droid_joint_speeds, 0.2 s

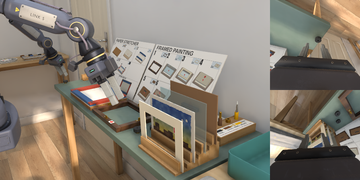R joints 20 10 -20 89 -19 45 14, 415 -576 184, 29 -31 -91, 73 69 0, 42. L joints -18 26 -40 108 -8 21 7, 502 348 69, 39 13 -91, -32 95 -1, 42. Torso joints 439. Base. Camera 97 -1237 440, 48 82 -31, 86 -51 -5

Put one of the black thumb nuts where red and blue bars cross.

[0.00, 0.00, 0.00, 0.00, 0.00, 0.00, 0.00, 0.62, 0.20, 0.06, 0.07, -0.05, 0.07, -0.06, -0.08, 0.62, 0.000, 0.000, 0.000, 0.00]
